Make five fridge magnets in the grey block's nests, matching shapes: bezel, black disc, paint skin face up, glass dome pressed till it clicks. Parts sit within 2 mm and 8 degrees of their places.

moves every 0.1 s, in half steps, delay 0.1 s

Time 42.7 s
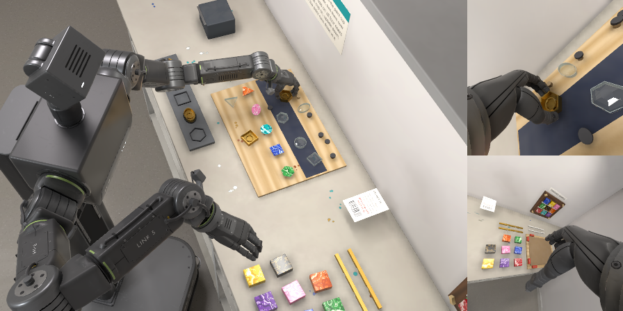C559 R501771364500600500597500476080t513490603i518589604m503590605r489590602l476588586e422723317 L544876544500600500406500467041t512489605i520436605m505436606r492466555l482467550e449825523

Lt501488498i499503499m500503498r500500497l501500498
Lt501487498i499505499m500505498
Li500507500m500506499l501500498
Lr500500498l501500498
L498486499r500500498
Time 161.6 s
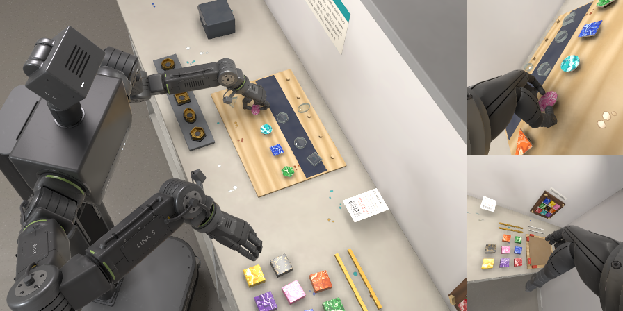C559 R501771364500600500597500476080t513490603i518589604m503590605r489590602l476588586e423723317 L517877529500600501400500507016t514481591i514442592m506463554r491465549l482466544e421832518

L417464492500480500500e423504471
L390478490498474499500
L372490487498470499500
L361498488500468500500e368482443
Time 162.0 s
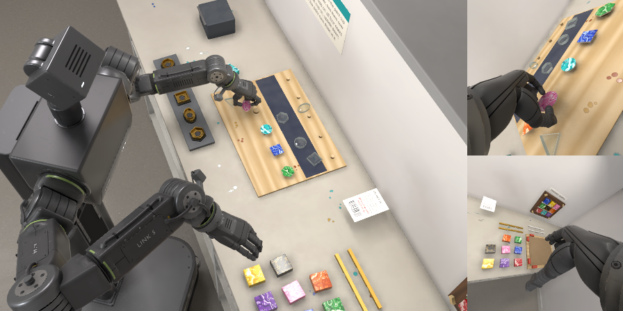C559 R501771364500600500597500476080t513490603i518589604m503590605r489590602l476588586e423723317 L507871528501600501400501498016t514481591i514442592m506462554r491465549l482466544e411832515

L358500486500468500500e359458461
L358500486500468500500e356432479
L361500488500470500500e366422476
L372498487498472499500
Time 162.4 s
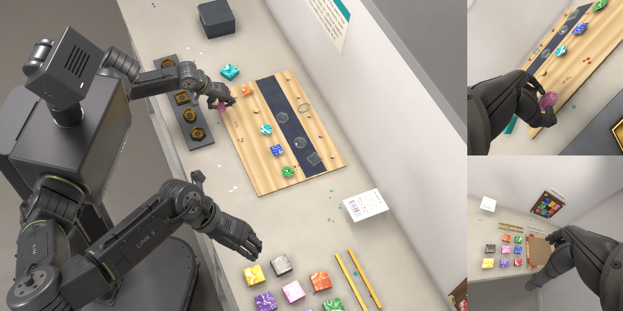C559 R501771363500600500597500476080t513490603i518589604m503590605r489590602l476588586e423723317 L485871526501600501402501481016t514481591i514442592m506462554r491465549l482466544e389827508

L393502489498476499500
L422504491500484500500
L451508494500490500500
hold
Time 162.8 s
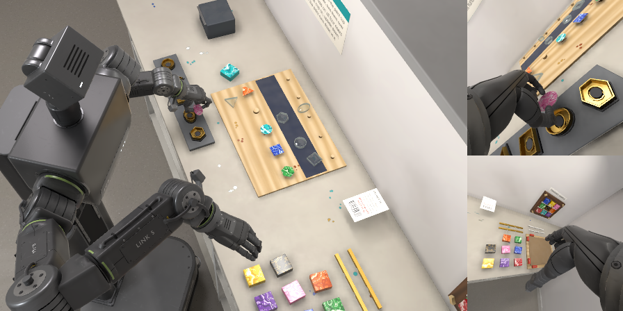C559 R501771363500600500597500476080t513490603i518589604m503590605r489590602l476588586e423723317 L467871524502600500406502467016t514481591i514442592m506462554r491465549l482466544e373818500

hold
hold
hold
hold
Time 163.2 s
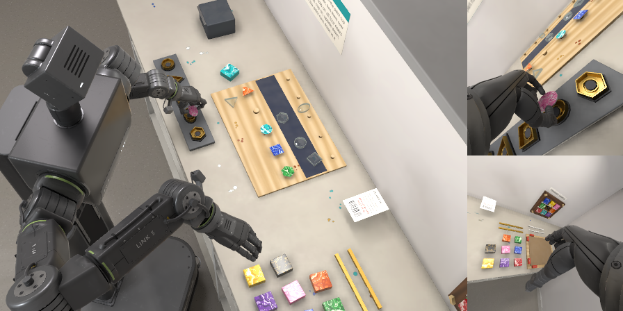C559 R501771363500600500597500476080t513490603i518589604m503590605r489590602l476588586e423723317 L464872524501600501406501465016t514481591i514442592m506462554r491465549l482466544e371816498

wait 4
L499500502
hold
hold
L491504501496500499500
L480508501493498497500
L478514502493498497500
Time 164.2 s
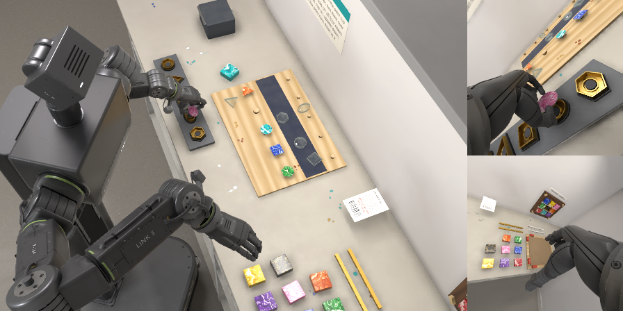C559 R501771363500600500597500476080t513490603i518589604m503590605r489590602l476588586e423723317 L464872524502600500406501465016t514481591i514442592m506462554r491465549l482466544e371816498

L480518503494498498500
L487520501
L494518500r500499499
L498514499t500499500i500501500r500500499
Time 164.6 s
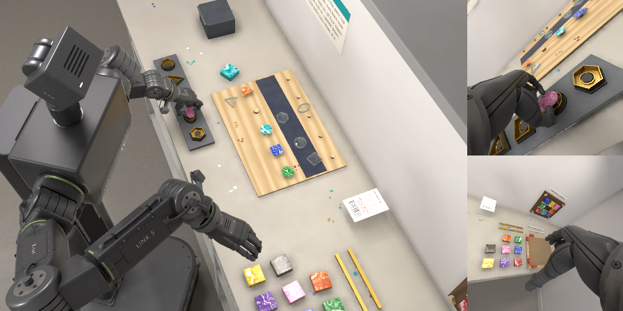C559 R501771363500600500597500476080t513490603i518589604m503590605r489590602l476588586e423723317 L461875524503600497407501464016t514481591i514442592m506462554r491465549l482466544e369814498

L500510500t500501500i500499500r500501500
Lt500502500i500498500r500500501
Lt500503500i500497500
Li499496500m500501502r500500502l500500501
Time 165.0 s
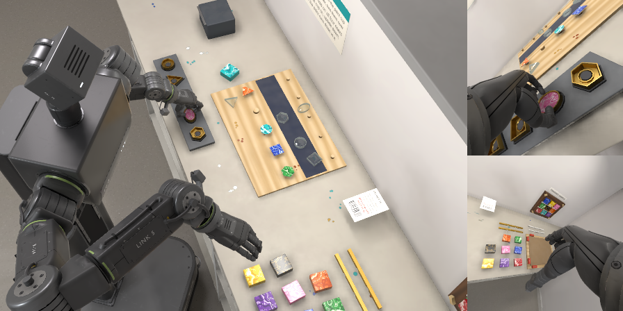C559 R501771363500600500597500476080t513490603i518589604m503590605r489590602l476588586e423723317 L461876524503600497407501464017t514482591i514441592m506462554r491465549l482466544e369814497

hold
Lm500500502l500500501
Lt499501500
Lt499502500
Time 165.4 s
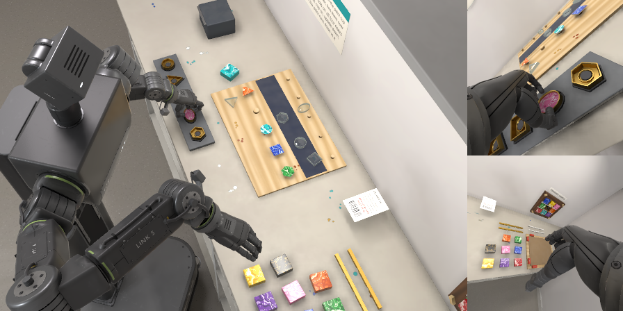C559 R501771363500600500597500476080t513490603i518589604m503590605r489590602l476588586e423723317 L461876524503600497407501464020t514483591i514438592m506463556r491465551l482466545e369815497

Ll500501501
hold
hold
L507480494
L518464486t500504501i500497500m500500501r500500501
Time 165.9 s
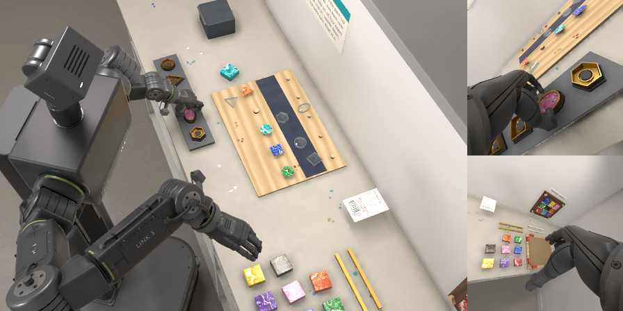C559 R501771363500600500597500476080t513490603i518589604m503590605r489590602l476588586e423723317 L461876524503600497407501464022t513485590i514438592m506463557r491465551l482467546e369815497

L550462464t499505500i499494499m500501503r500500502l501500501
L582474442m500501504l501500503e557558496
L608486424500502500500m500500504r500500502e581570518
L621492418502502501500r500500502l500501502e599566544
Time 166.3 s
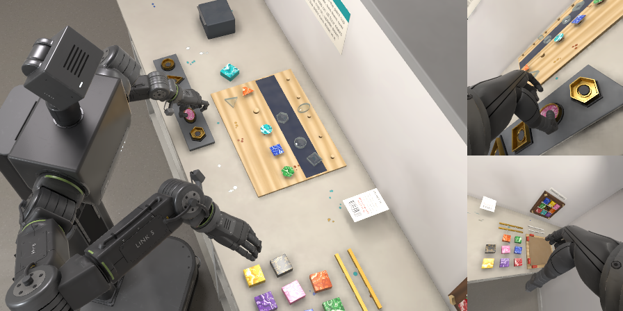C559 R501771363500600500597500476080t513490603i518589604m503590605r489590602l476588586e423723317 L470871518503600497407501464029t513489591i513432591m506464560r492465553l482467548e376822497

L625496415l500500501e612560560
L623496414502502501500t500499500r500500501l500500501e625558548
L622498416m500500501e633560517
L622496416502502501500r500501501e637560484
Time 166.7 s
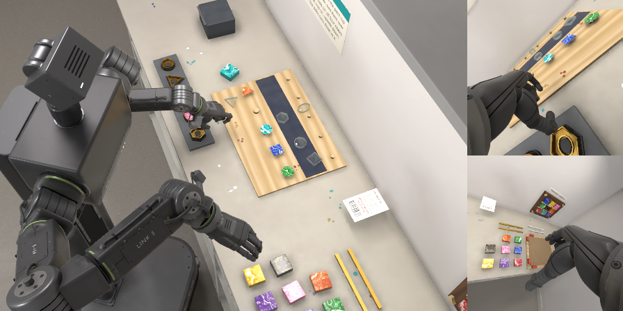C559 R501771363500600500597500476080t513490603i518589604m503590605r489590602l476588586e423723317 L487871505502600497406501465029t512489591i513432591m506463562r492466554l482467549e389829503

L624496412e640554475
L624496412502502501500e641544466
L622496412e642530471
L621496414i500501500e641520462
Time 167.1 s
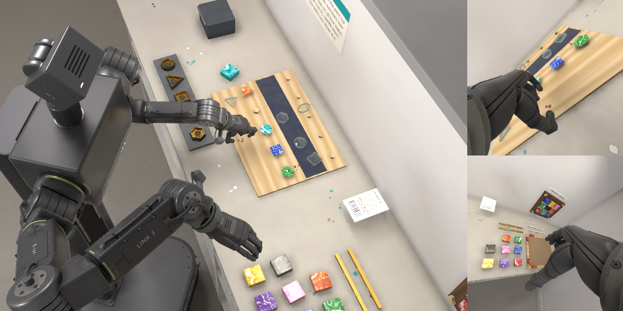C559 R501771363500600500597500476080t513490603i518589604m503590605r489590602l476588586e423723317 L507871492501600499406500466029t512489591i513432591m506463562r492466555l482467550e412838501

L623496414500502500500
L621498414e638500454
L615502418502502501500e630488462
L603508426
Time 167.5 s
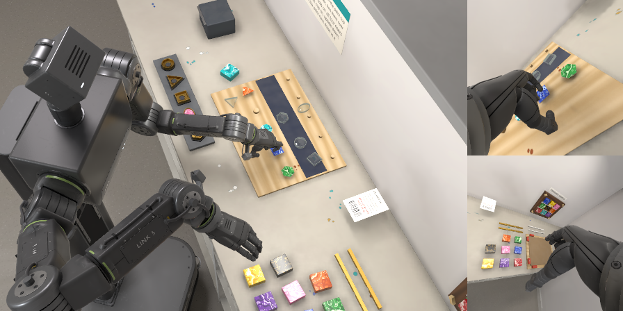C559 R501771363500600500597500476080t513490603i518589604m503590605r489590602l476588586e423723317 L527871478500600499406500466028t512489591i513433591m506463563r492466555l482467550e434841494

L574522447
L543532467
L516528485499502497500
hold
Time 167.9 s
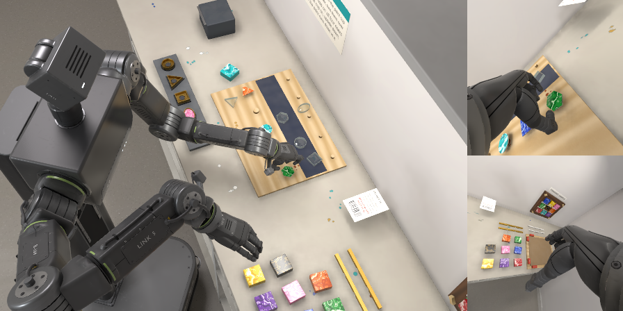C559 R501771363500600500597500476080t513490603i518589604m503590605r489590602l476588586e422723317 L541875468499600500406499467028t512489591i513433591m506463563r492466555l482467550e449839488

hold
hold
hold
hold
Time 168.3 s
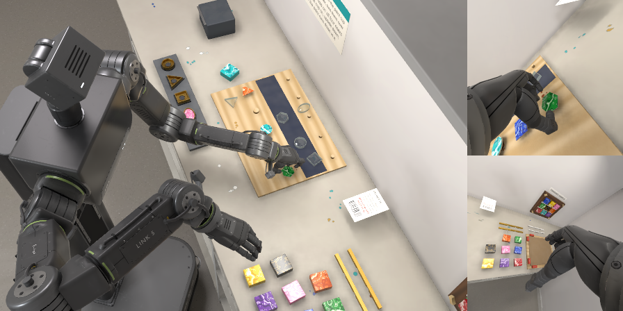C559 R501771363500600500597500476080t513490603i518589604m503590605r489590602l476588586e422723317 L541876467500600500405500467028t512489591i513433591m506463563r492466555l482467550e449839488

hold
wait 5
L499504502
L500510504
L501514503e507498505
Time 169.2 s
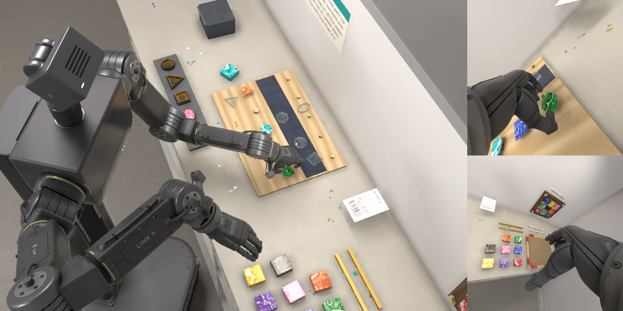C559 R501771363500600500597500476080t513490603i518589604m503590605r489590602l476588586e422723317 L542876467500600500405500468028t512489591i513433591m506463563r492466555l482467550e449839488

L501514503t501498500i500503500e509496510
L499512502t501495500i500505500e509496510
Lt501495500i501505500
Li501505500
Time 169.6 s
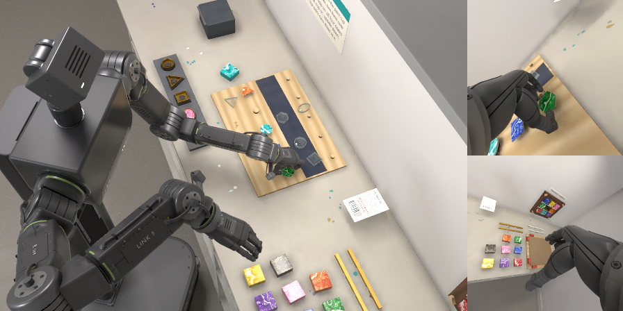C559 R501771363500600500597500476080t513490603i518589604m503590605r489590602l476588586e422723317 L542879468500600500405500468025t513487591i513435591m506463563r492466555l482467550e449838489

Li500505500
Lt500499500i500505500
Lt500501500i500501500
Lt500498499i501503499m500500498r500500498l500500498
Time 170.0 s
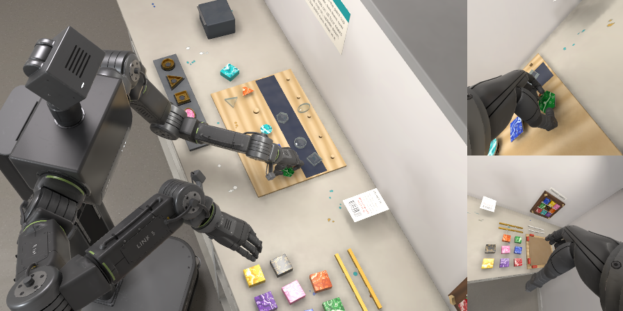C559 R501771363500600500597500476080t513490603i518589604m503590605r489590602l476588586e422723317 L542879468500600500405500468020t514484591i514440592m506463563r492466555l482467550e449838489

Lt500497499m500500497l501500498
Lt500495499i501505499r500500497
Lm500500497l501500498
Lr500500498
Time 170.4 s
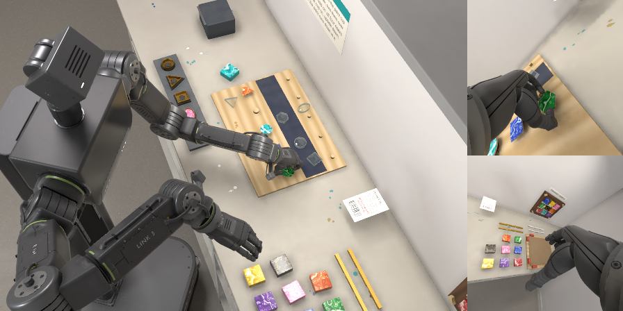C559 R501771363500600500597500476080t513490603i518589604m503590605r489590602l476588586e422723317 L542879468500600500405500468020t514484591i514440592m506463560r492466553l482467548e449838489

Lm500500497r500500498l500500498
hold
L497496501m500500497r500499498l500499498
L495484502
L492466503
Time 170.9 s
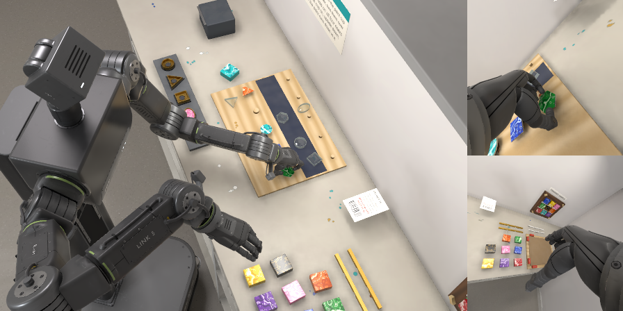C559 R501771363500600500597500476080t513490603i518589604m503590605r489590602l476588586e422723317 L542879468500600500405500468020t514484591i514440592m506463555r492466550l482466545e449838489

L481454510499502502500
L463454518499510502500i500506498r500499499l500499499
L444464530499520502500
L422478541500532500500
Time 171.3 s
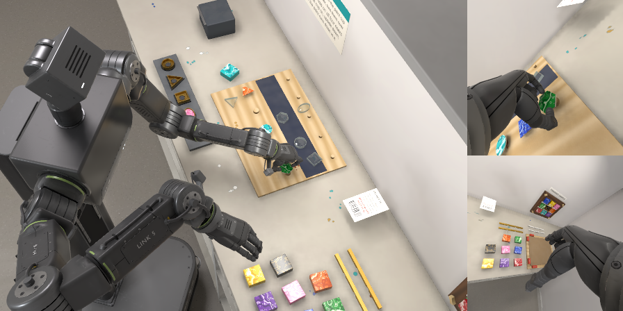C559 R501771363500600500597500476080t513490603i518589604m503590605r489590602l476588586e422723317 L540873469500600500405500469020t514484591i514440592m506463555r492465549l482466544e448838491

L407490548500542500500
L394496554500548500500
L386500557500548500500
L381500559499548502500
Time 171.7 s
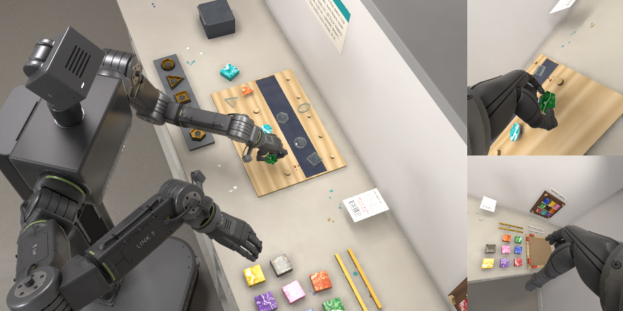C559 R501771363500600500597500476080t513490603i518589604m503590605r489590602l476588586e422723317 L526871476500600500401500488020t514484591i514440592m506463555r492465549l482465544e435838505

L379500559499550502500
L381500559499550502500
L382500557499550502500
L381500559499548502500
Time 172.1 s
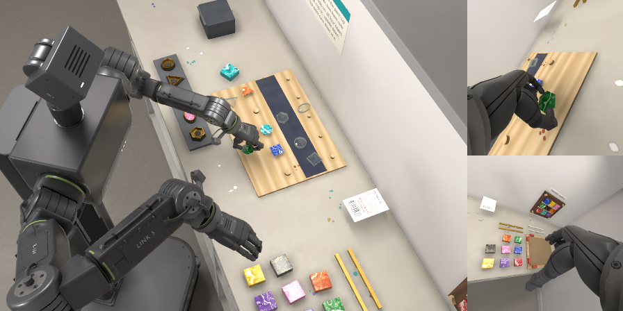C559 R501771363500600500597500476080t513490603i518589604m503590605r489590602l476588586e423723317 L508871485500600500401500515020t514484591i514440592m506463555r492465549l482465544e418828524

L380498557499548502500
L380498557497548501500
L385498554497548501500
L395500552499544502500e460374555
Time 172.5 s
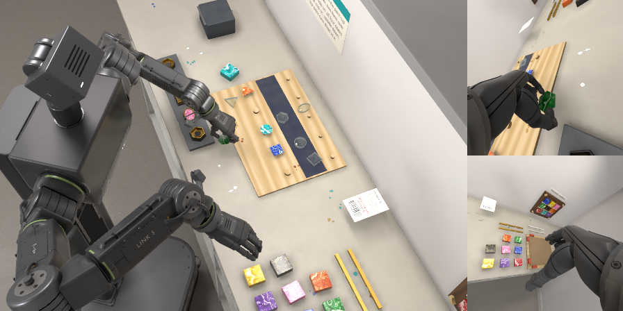C559 R501771364500600500597500476080t513490603i518589604m503590605r489590602l476588586e423723317 L489871494499600500409500541020t514484591i514440592m506463555r492465549l482465544e405808540

L413502544500536500500e452422518
L437504531500526500500e449468493
L461506519e460492487
L479504509500508500500e478502490
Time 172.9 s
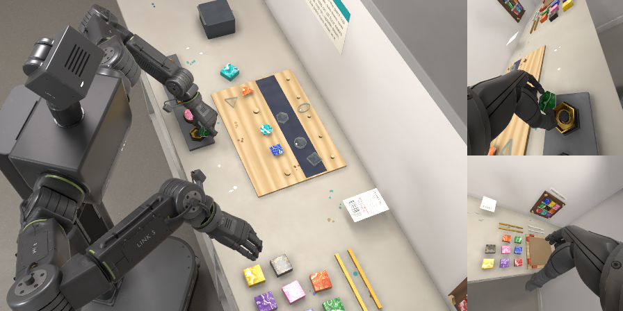C559 R501771364500600500597500476080t513490603i518589604m503590605r489590602l476588586e423723317 L474871502499600499420500560020t514484591i514440592m506463555r492465549l482465544e398793546

hold
hold
hold
hold
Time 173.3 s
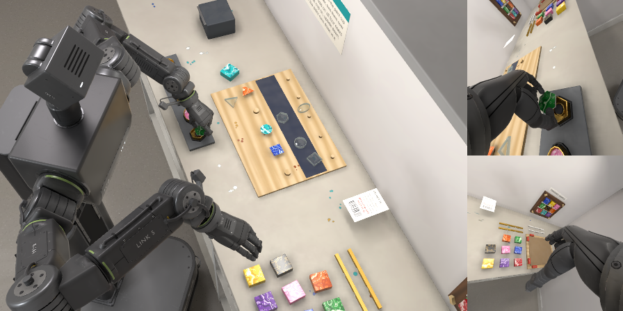C559 R501771364500600500597500476080t513490603i518589604m503590605r489590602l476588586e423723317 L472872503499600499422500562020t514484591i514440592m506463555r492465549l482465544e395793544

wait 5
L499500497
hold
hold
hold
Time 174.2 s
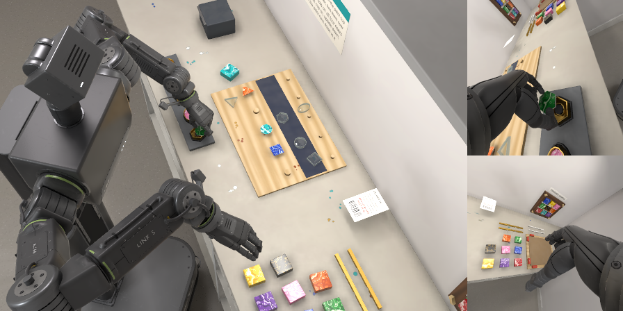C559 R501771364500600500597500476080t513490603i518589604m503590605r489590602l476588586e423723317 L472872503499600499422500562020t514484591i514440592m506463555r492465549l482465544e395793544

L488502504499502502500e486504492
L479504509497502501500e476508484
L477512510497502503500e473512481
L480518507e479516481
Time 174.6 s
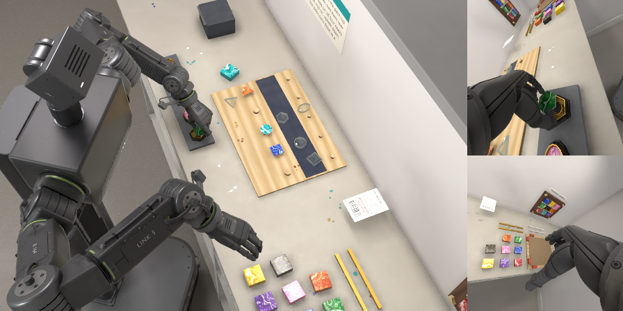C559 R501771364500600500597500476080t513490603i518589604m503590605r489590602l476588586e423723317 L470872503498600498422500563020t514484591i514440592m506463555r492465549l482465544e394794543

L488520504e486520482
L494518500t500497499i501505498e489522483
L498514499t500499500i500502500e490524481
Lt500501500i500499500e489522483
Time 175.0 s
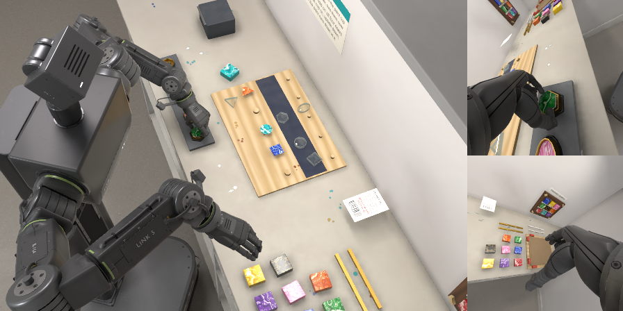C559 R501771364500600500597500476080t513490603i518589604m503590605r489590602l476588586e423723317 L469876504498600498422500563020t514484591i514440592m506463555r492465549l482465544e390797540

Lt500502500i500498500
Lt500503500i500497500
Li500496500m500500501r500500501l500500501
hold
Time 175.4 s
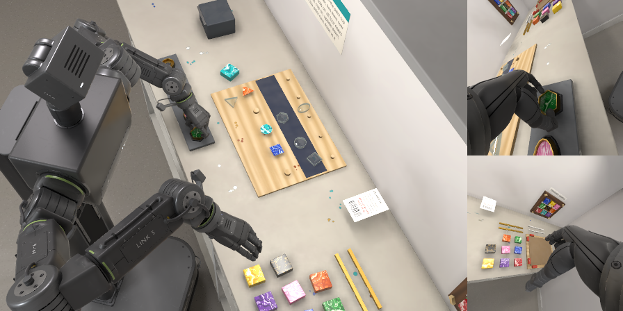C559 R501771364500600500597500476080t513490603i518589604m503590605r489590602l476588586e423723317 L469876504497600498422500563024t514486591i514438592m506463555r492465549l482465544e389799538

Lm500500502r500500502l500501502
Lt500499499m500500504r500500503l500501503
Lm500500505
Lm500500505r500500503l500500502
